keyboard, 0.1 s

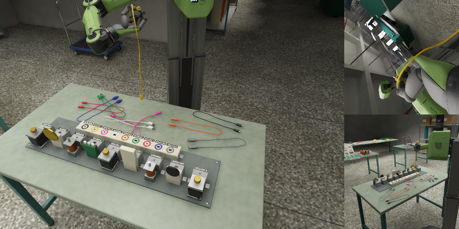R -138 228 924, 39 -83 39, 82 51 27, 2, tips 17 35 106, 19 57 108, 6 45 63, -10 44 56. Base. Camera 796, -1 66 75, 100 1 0

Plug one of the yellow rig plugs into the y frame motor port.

> a8 f11 s5 k1 e4 l2 x2
